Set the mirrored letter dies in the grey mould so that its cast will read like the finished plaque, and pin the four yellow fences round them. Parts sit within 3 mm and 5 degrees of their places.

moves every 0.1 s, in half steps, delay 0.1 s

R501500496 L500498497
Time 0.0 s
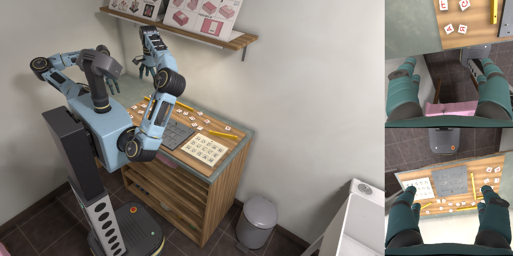C541 R457639499500600500430500572112t519434631i519566631m481566631r481434631e486607432 L384684552500600500570500429112t519566631i519434631m481434631r481566631e320638511

R501500498
R504502505506502499500
R509508517513506500500
R517514533523512500500e522512501
R525518552533516500500e533520503
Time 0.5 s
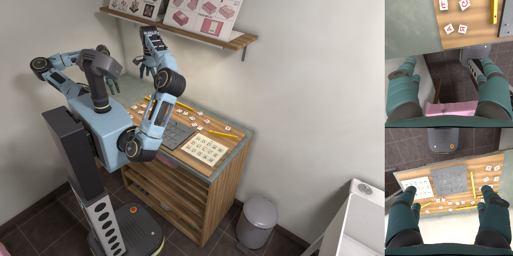C541 R458640501500600502431498572112t519434631i519566631m481566631r481434631e486607431 L383684552500600500570500429112t519566631i519434631m481434631r481566631e320639511

R532520570543520500500e542526505
R537518587555522504500e550530501
R537510599567522509500e560538498
R534494607579522513500e566546496
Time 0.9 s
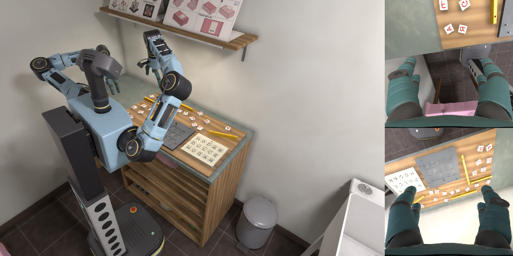C541 R463644513501597525439481577112t519434631i519566631m481566631r481434631e493611432 L384684552500600500570500429112t519566631i519434631m481434631r481566631e320639511

R528474610588518520500e572556492
R519450603598510527500e575564487
R506424588604500535500e577574481
R493398558611486540500e578582474
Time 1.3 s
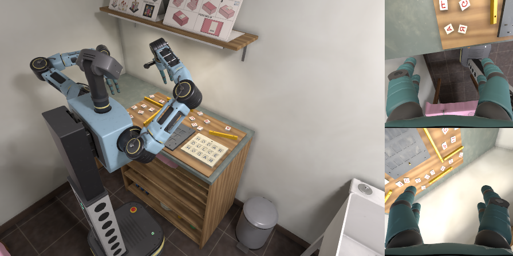C541 R468640533498574567452440564112t519434631i519566631m481566631r481434631e505619431 L384684552500600500570500429112t519566631i519434631m481434631r481566631e320638511

R487376520613474540500
R497366480612466528500e569580450
R517374445604462512500e562570436
R534402417593460491500e553556422
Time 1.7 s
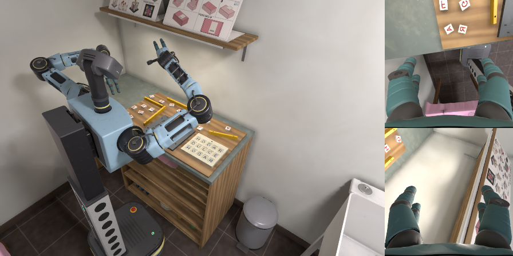C541 R467620541478516596465407508112t519434631i519566631m481566631r481434631e517633425 L384684552500600500570500429112t519566631i519434631m481434631r481566631e320639511

R540448399577458469500
R533504389556456450500e536544407
R525562383532454436500e527538402
R524622384506456426500e519536403
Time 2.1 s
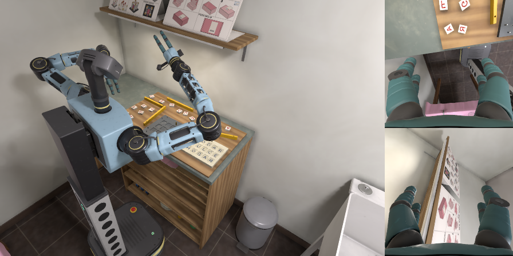C541 R473607526455475586459420456112t519434631i519566631m481566631r481434631e525641411 L384684552500600500570500429112t519566631i519434631m481434631r481566631e320639511

R535676386481460420500e512536403
R557714387458468417500e505536405
R583736382441480416500e497532409
R611744376425492420500e492530413
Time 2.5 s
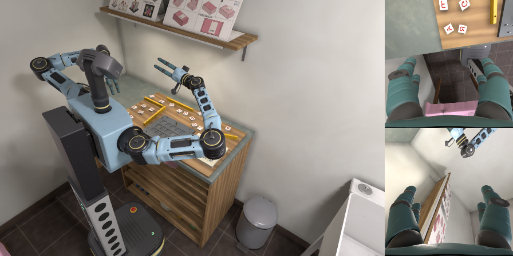C541 R479638504430512571437443447112t519434631i519566631m481566631r481434631e528650389 L384684552500600500570500429112t519566631i519434631m481434631r481566631e320639511

R632734365417506424500e487528419
R646714353411516429500e483522427
R653686345412526434500e480518434
R649654340415532440500e480518441
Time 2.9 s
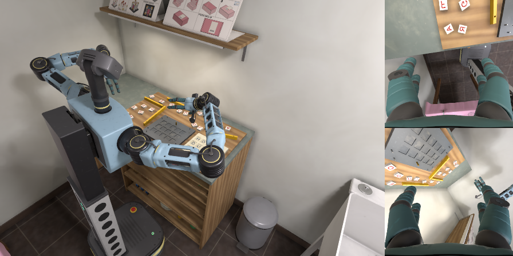C541 R498675484445562556416454470112t519434631i519566631m481566631r481434631e526654377 L384684552500600500570500429112t519566631i519434631m481434631r481566631e320638511

R638622341422536447500
R622592349430536453500
R601566363438534460500
R579546381448532465500
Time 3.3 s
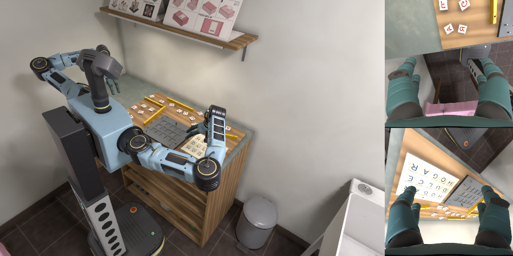C541 R526700453482596523402479508112t519434631i519566631m481566631r481434631e521657365 L384684551500600500570500429112t519566631i519434631m481434631r481566631e320638511

R559528404460526474500
R541518431472520481500
R523508457481512488500
R510504480
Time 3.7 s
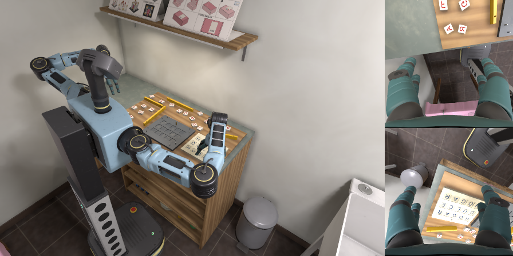C541 R536705438497600504403496524112t519434631i519566631m481566631r481434631e519658362 L384684551500600500570500429112t519566631i519434631m481434631r481566631e320638511

hold
R500500497
hold
hold
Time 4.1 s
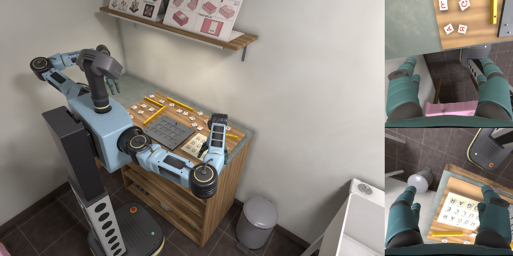C541 R537706436500600500404500527112t519434631i519566631m481566631r481434631e519658362 L384684552500600500570500429112t519566631i519434631m481434631r481566631e320638511

hold
hold
R497498498
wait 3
L500506493t500498500i500503500m500503500r500498500
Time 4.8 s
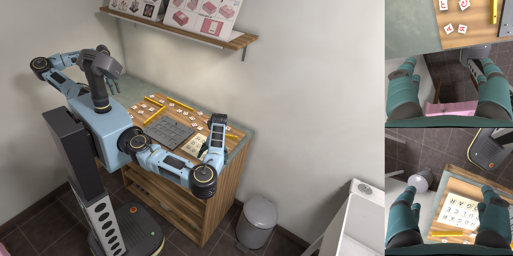C541 R537706436500600500404500527112t519434631i519566631m481566631r481434631e519658362 L384684551500600500570500429112t519566631i519434631m481434631r481566631e320638511

L504514488499502502500t500488500i500512500m500512500r500488500
L511534479495504506500t500488500i500512500m500512500r500488500
L520556470491508508500t500489500i500511500m500511500r500489500
L530580465489510511500t500489500i500511500m500511500r500489500
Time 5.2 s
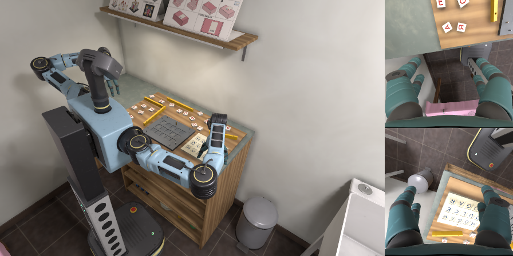C541 R537706436500600500404500527112t519434631i519566631m481566631r481434631e519658362 L385688549498600498569500428095t519555631i519444631m481444631r481556631e320638511

L537594468487512513500t500489500i500511500m500511500r500489500
L545602481486512515500t500489500i500511500m500511500r500489500
L549606495485512516500t500489500i500511500m500511500r500489500
L554606512488512516500t500489500i500511500m500511500r500489500
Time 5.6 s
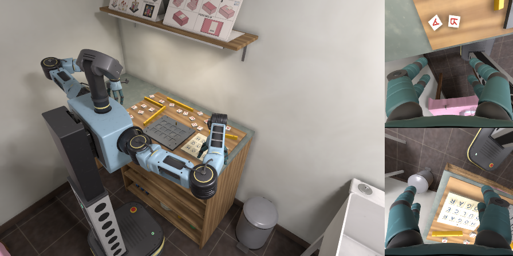C541 R537706436500600500404500527112t519434631i519566631m481566631r481434631e519658362 L392704545489599491564500423071t519543631i519456631m481456631r481545631e325643522

L557604524489512514500t500489500i500511500m500511500r500489500
L552596530492512514500t500490500i500511500m500511500r500489500
L542584530493510512500t500495500i500505500m500505500r500495500
L528560522t500496500i500505500m500505500r500495500
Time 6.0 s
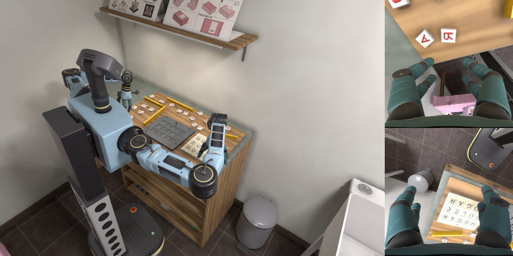C541 R537706436500600500404500527112t519434631i519566631m481566631r481434631e519658362 L401722549479596484558499419047t519530631i519468632m481468632r481533632e337664538

L515536514t500497499i500504499m500504499r500496499
L505514506502502501500t500492498i500511498m500511498r500489498
Lt500500499i500502500m500502500r500498500
L500500500t500502500
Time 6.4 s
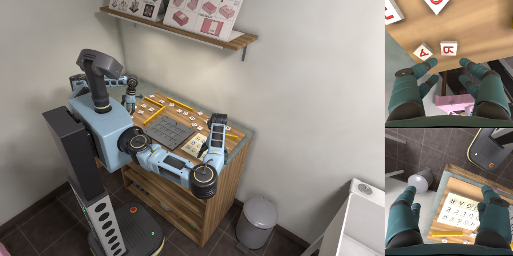C541 R537706436500600500404500527112t519434631i519566631m481566631r481434631e519658362 L404728551475596483556500417033t519524630i519475630m481475630r481525631e343674540

Lt500504501
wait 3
L497498498
hold
L497498498
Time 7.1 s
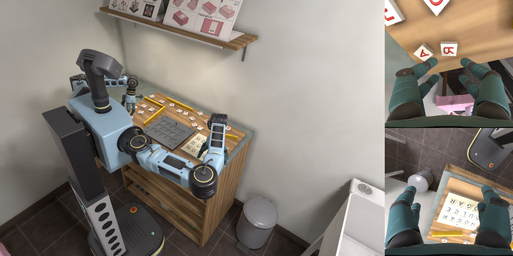C541 R537706436500600500404500527112t519434631i519566631m481566631r481434631e519658362 L404728551475596484556500417040t519528631i519472631m481472631r481528631e343674540

hold
L498498499
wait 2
L498516499
L500532500498500499500
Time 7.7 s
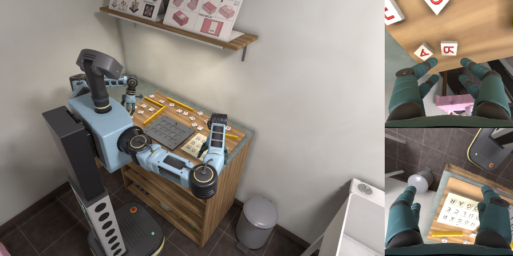C541 R537706436500600500404500527112t519434631i519566631m481566631r481434631e519658362 L404728551476596484556500417040t519528631i519472631m481472631r481528631e343674540

L500544500
L500544500
L498536499
L497526498
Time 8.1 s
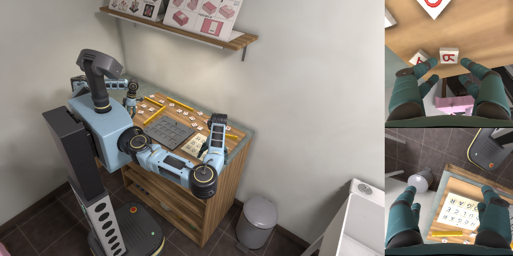C541 R537706436500600500404500527112t519434631i519566631m481566631r481434631e519658362 L404735551476595483556499417040t519528631i519472631m481472631r481528631e344676540

hold
L498506499
hold
hold
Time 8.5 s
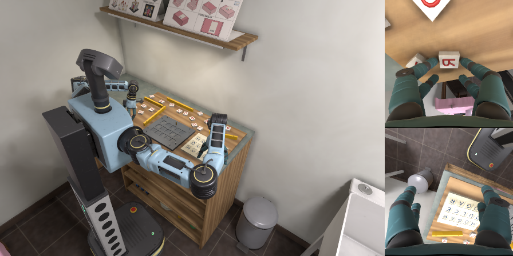C541 R537706436500600500404500527112t519434631i519566631m481566631r481434631e519658362 L404738551476596483556499417040t519528631i519472631m481472631r481528631e344677540

hold
Lt500494500i500507500m500507500r500493500
Lt500495500i500504500m500504500r500496500
Lt500492498i500513497m500513497r500487497
Lt500482494i500528489m500527489r500473489
Lt500473488i500540478m500539478r500461478
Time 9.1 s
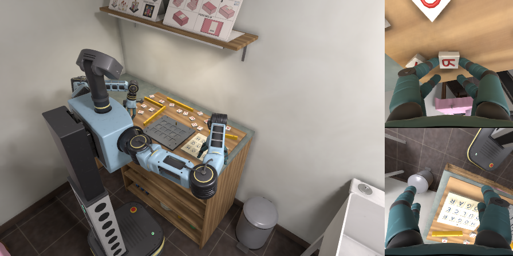C541 R537706436500600500404500527112t519434631i519566631m481566631r481434631e519658362 L404738551476596483556499417031t519524631i519476631m481477631r481523631e344677540

Lt500473488i500540477m500533480r500467480
L498496499t500472487i500542476m500522486r500477486
L500484497r500478486
L504470495500504500500
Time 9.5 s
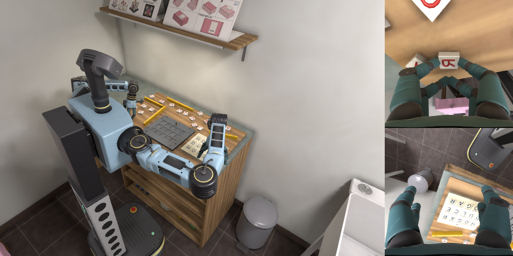C541 R537706436500600500404500527112t519434631i519566631m481566631r481434631e519658362 L404738551476596483556499417027t519521630i519478631m481495625r481505625e344677540

L518454486499516502500m500522486
L538446474496532502500
L567450453495556504500e576530529
L592464437492578507500e609524539
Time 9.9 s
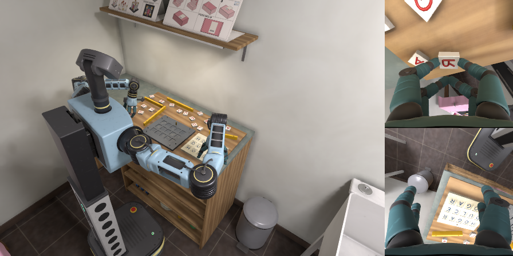C541 R537706436500600500404500527112t519434631i519566631m481566631r481434631e519658362 L407731550474595484549499413027t519521630i519478631m481495625r481505625e346678541

L612478427493592509500e640504545
L620490423493598512500e662486539
R500500497 L622498420495600514500e670476525
L620504420497598513500e671468508
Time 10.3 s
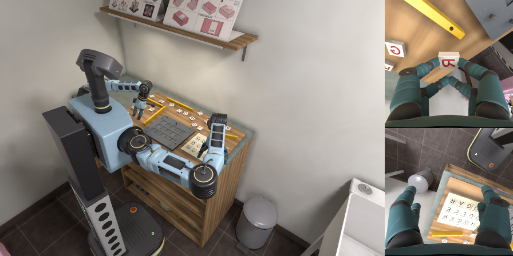C541 R537706436500600500404500527112t519434631i519566631m481566631r481434631e519659362 L424727538464593496501496400027t519521630i519478631m481495625r481505625e368680548

L606508428500588510500e655462493
L586510440500572507500e626460484
L555512462499546504500e582466485
L529510479499524502500e546476490
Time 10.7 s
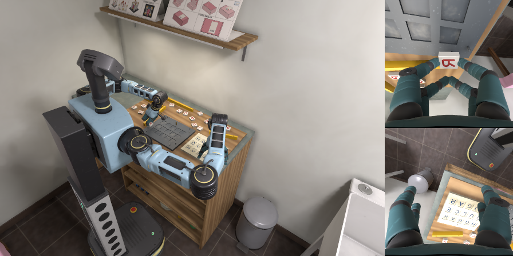C541 R537706435500600500404500527112t519434631i519566631m481566631r481434631e519659362 L444728526460590517450493414027t519521630i519478631m481495625r481505625e396674548

L510506493498510499500
L501502498
hold
hold
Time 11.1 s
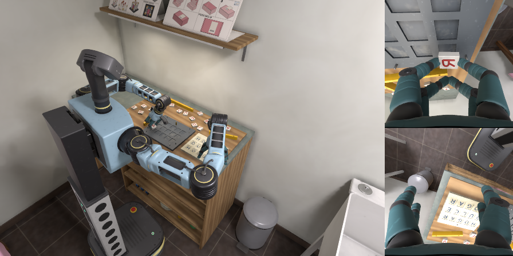C541 R537706435500600500404500527112t519434631i519566631m481566631r481434631e519659361 L448729524461590521440492420027t519521630i519478631m481495625r481505625e401671547

hold
hold
L497500500
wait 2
L496508502
L495516504499498502500e503496500
L495522504e506492499
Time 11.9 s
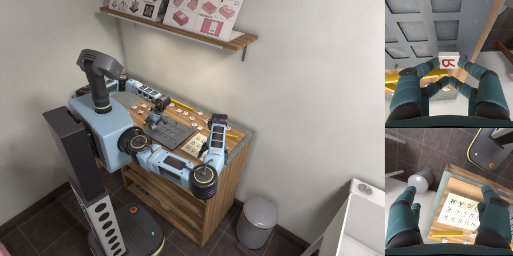C541 R537706435500600500404500527112t519434631i519566631m481566631r481434631e519659361 L448730524461590520440492420027t519521630i519478631m481495625r481505625e401671547

L498520503e506490499
L498516499e506490499
L498512499e506488499
L501506498t500473488i500542474e508486499
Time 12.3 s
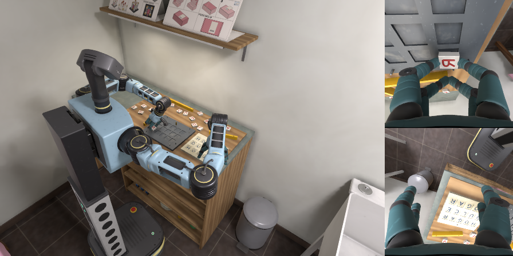C541 R537706435500600500404500527112t519434631i519566631m481566631r481434631e519658361 L447733524460590520441491420027t519521630i519478631m481495625r481505625e402670547

L504502501e508484499
hold
hold
hold
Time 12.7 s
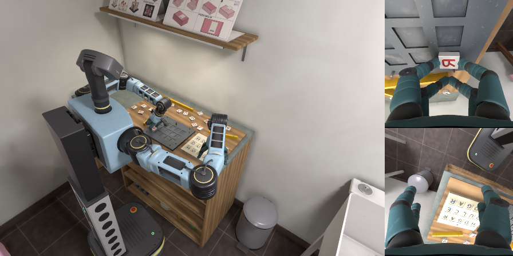C541 R537706435500600500404500527112t519434631i519566631m481566631r481434631e519659362 L448734524460590520441491420027t519522630i519479631m481495625r481505625e403667546

hold
hold
L496502499504500498500t500486496i500523491m500512494r500488494
L494502498506500495500t500501500i500501500m500499500r500499500e499488502
L494502498506500492500t500502500i500498500m500498500r500502500e499484502
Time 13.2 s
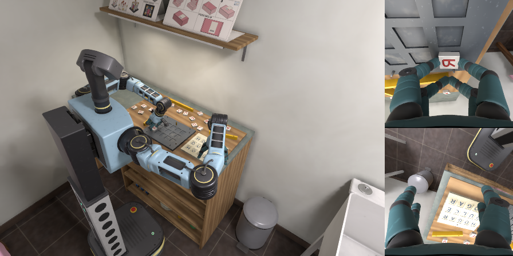C541 R537706435500600500404500527112t519434631i519566631m481566631r481434631e519659362 L448734524461590521441493420028t519522630i519478631m481495626r481505626e403667546

L493502500503500492500t500504500i500496500m500496500r500504500e495480504
L494502501t500506500i500492500m500487502r500514502e495484504
L497502500500500497500t500507500i500492500m500484503r500517503e500494500
Lt500504500i500491500m500484504r500516504
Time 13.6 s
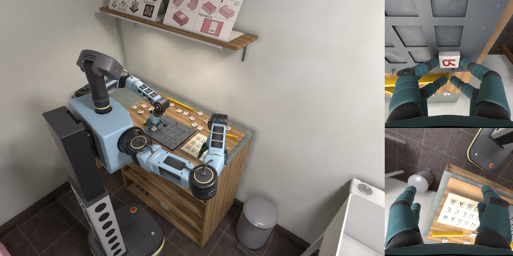C541 R537706435500600500404500527112t519434631i519566631m481566631r481434631e519659362 L448734524465591523441497420037t519528630i519475630m481487627r481513627e403664547

Lt500500501i500492500m500488503r500512503
L497500500i500493501
L497498500m500495501r500505501
L497486500
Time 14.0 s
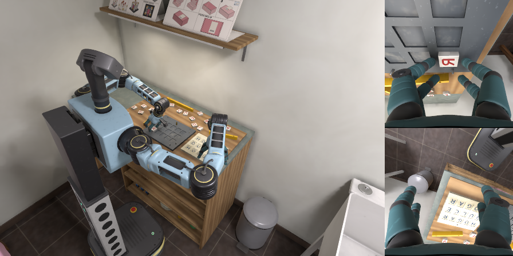C541 R537706435500600500404500527112t519434631i519566631m481566631r481434631e519658361 L448734524465591523441497420046t519530631i519467631m481474630r481527630e402664547

L497472500i500503501
L495454504i500505500
Re500500503 L490446513e486462505
L482450537498502499500e467454510
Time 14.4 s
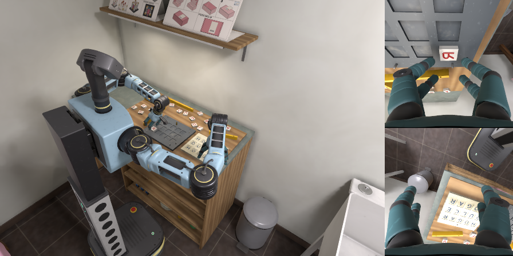C541 R537706435500600500404500527112t519434631i519566631m481566631r481434631e519658361 L448728525465591523441497420044t519529631i519469631m481472631r481528631e401661548

L471462566498504496500i500502500e443460514
L457478601496506495500e418476518
L446490625496508495500
L438496639498508493500
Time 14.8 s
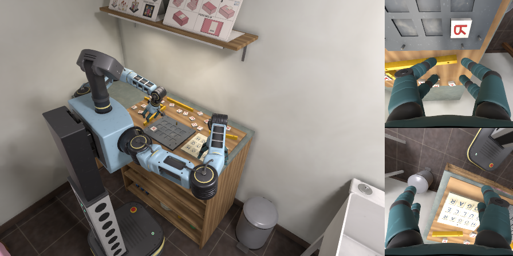C541 R537706435500600500404500527112t519434631i519566631m481566631r481434631e519658361 L442723540468592522438497422042t519529631i519471631m481472631r481529631e388655550

L437502644498508493500
L438506646498508493500
L438510646498508493500
L439512645498508493500
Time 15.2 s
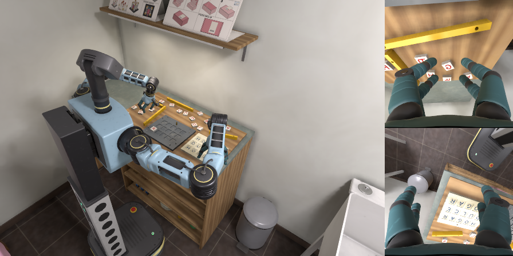C541 R537706435500600500404500527112t519434631i519566631m481566631r481434631e519658361 L433724562473594520435498424042t519529631i519471631m481471631r481529631e375656551

L440516640498508493500
L445516627499508494500
L455516604499508494500
L470514568
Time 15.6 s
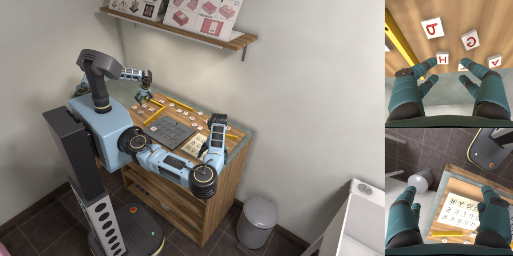C541 R537706436500600500404500527112t519434631i519566631m481566631r481434631e519658361 L424726585477595519431498427042t519529631i519471631m481471631r481529631e365658550

L482510537
L492506514
L498502503
hold
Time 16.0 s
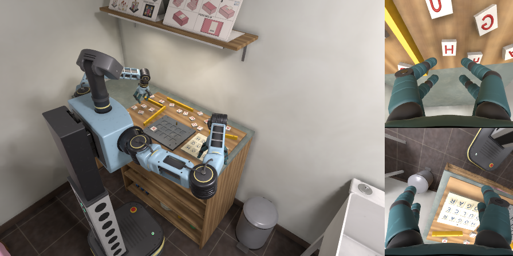C541 R537706436500600500404500527112t519434631i519566631m481566631r481434631e519658361 L421728592479596520430499428042t519529631i519471631m481471631r481529631e364659550

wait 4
L500498497
hold
hold
hold
L500514497501498498500t500499500i500501500
L499530494t500494499i500509498m500507499r500493499
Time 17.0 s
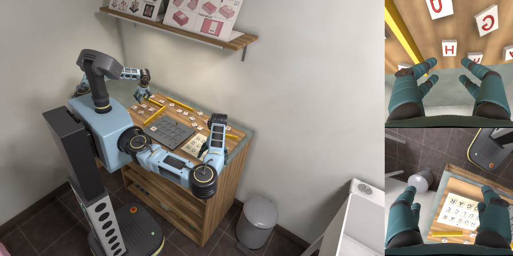C541 R537706436500600500404500527112t519434631i519566631m481566631r481434631e519658361 L421728592479596520430499428042t519529631i519471631m481471631r481529631e364659550

L499544494501496498500t500497500i500503500m500502501r500497501
L499544494t500493498i500511497m500510498r500490498
L500536497t500501501i500498501m500499501r500501501
L497524498t500501500
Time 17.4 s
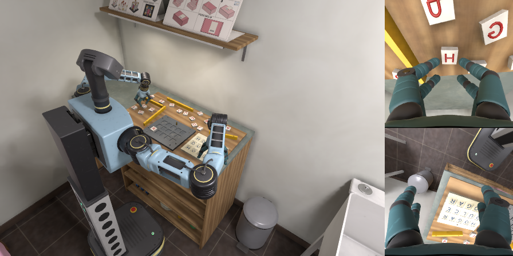C541 R537706436500600500404500527112t519434631i519566631m481566631r481434631e519658361 L421736591479596520432500427030t519524630i519478630m481477630r481523630e365661550

L498512499
hold
Li500499500
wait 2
Lt500489500i500511500m500511500r500489500
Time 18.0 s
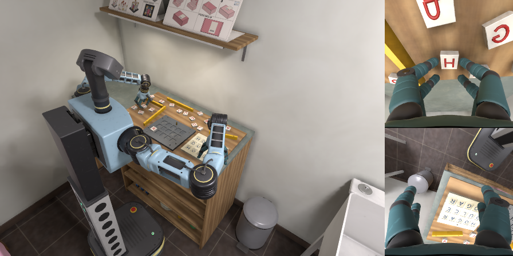C541 R537706436500600500404500527112t519434631i519566631m481566631r481434631e519658361 L421738591479596520432500427036t519526631i519474631m481474631r481526631e366662550

Lt500494498i500511497m500511497r500489497
Lt500497500i500504500m500504500r500496500
Lt500501500m500505500r500495500
Lt500488497i500517494m500514495r500486495
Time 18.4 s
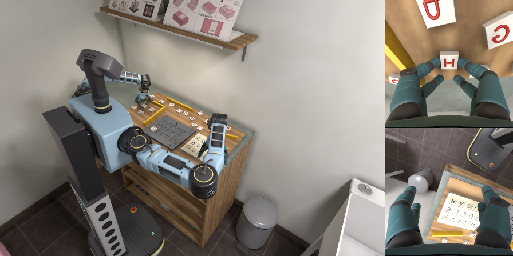C541 R537706436500600500404500527112t519434631i519566631m481566631r481434631e519658361 L421738591479596520432500427028t519522631i519479631m481482630r481518630e366662550

Lt500477491i500532485m500530485r500470485
Lt500471486i500541475m500536476r500464476
Lm500526482r500474482
L500492497t500473487i500542475m500525483r500475483
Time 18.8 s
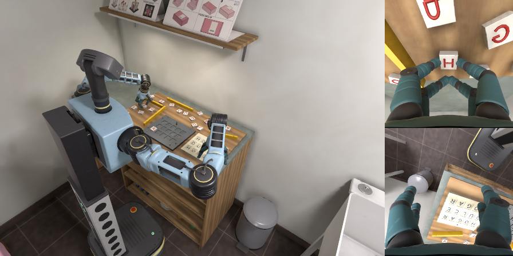C541 R537706436500600500404500527112t519434631i519566631m481566631r481434631e519658361 L421738591479596520432500427023t519519630i519480631m481495626r481505626e366662550

L500480497
L505464486500494500500
L516450467500484503500
L535448438500470503500
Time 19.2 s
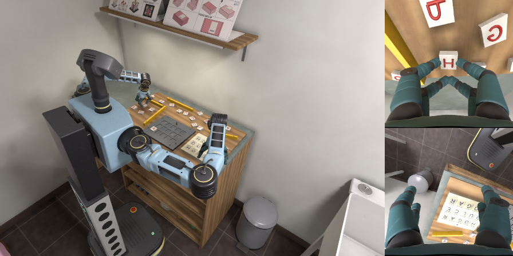C541 R537706436500600500404500527112t519434631i519566631m481566631r481434631e519658361 L422734590479596520433500426023t519519630i519480631m481495626r481505626e365661550

L554454408501454506500
L569468384500442507500e575486507
L579478369500434507500
L581486363498432509500
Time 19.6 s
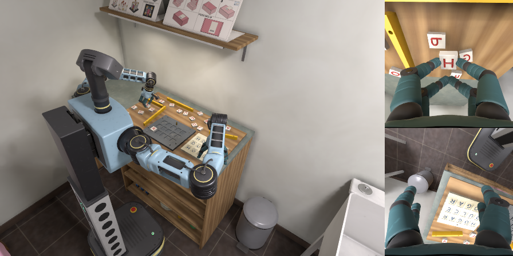C541 R537706436500600500404500527112t519434631i519566631m481566631r481434631e519658361 L431727574471595513455499410023t519519630i519480631m481495626r481505626e371659551

L583490360497430508500
L583494360497430508500
L585498361495430506500
L585500361495430506500
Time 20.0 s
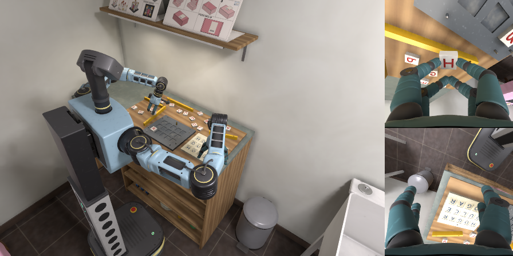C541 R537706435500600500404500527112t519434631i519566631m481566631r481434631e519659362 L445725550464593499495498400023t519519630i519480631m481495626r481505626e387659551

L588504360494430505500
L588506360494430505500e586514470
L586508362493430502500
L585508364493430502500
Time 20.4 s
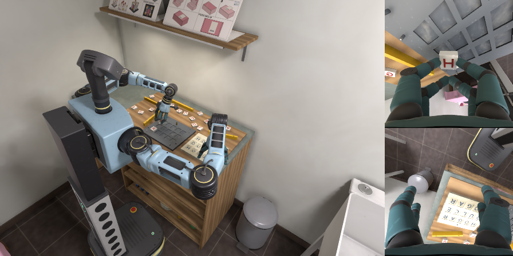C541 R537706435500600500404500527112t519434631i519566631m481566631r481434631e519659361 L461726526465592482536496407023t519519630i519480631m481495626r481505626e403662547

L587508365493430502500
L579510374492436501500
L569510391493444500500
L548510421493458500500
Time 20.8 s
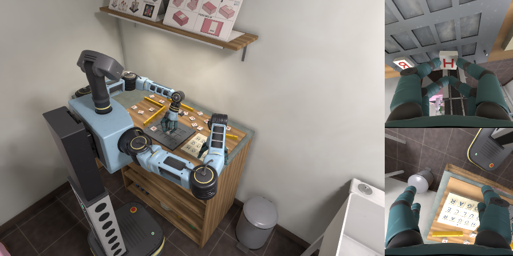C541 R537706435500600500404500527112t519434631i519566631m481566631r481434631e519659361 L475728503473590467569494428023t519519630i519480631m481495626r481505626e415665540

L529508452496474499500
L513506477
hold
L500502497500498497500
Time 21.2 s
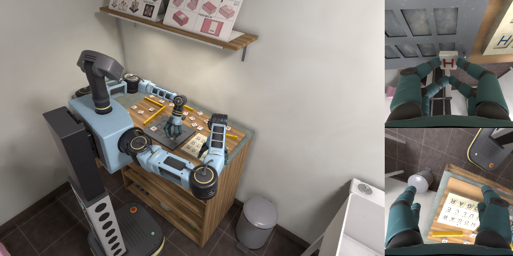C541 R537706435500600500404500527112t519434631i519566631m481566631r481434631e519659362 L481729495478589461579493439023t519519630i519480631m481495626r481505626e420667537

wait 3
L497498500
hold
L496498502
hold
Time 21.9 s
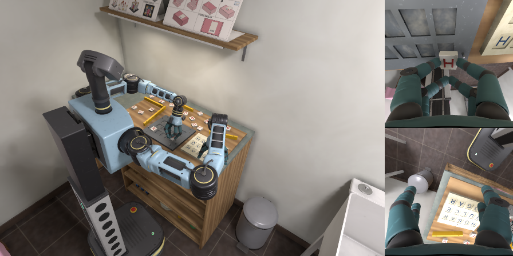C541 R537706435500600500404500527112t519434631i519566631m481566631r481434631e519659361 L481729495479590461579492439023t519519630i519480631m481495626r481505626e420668537

hold
Li500542474
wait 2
L494506501
L494516501
L494522501
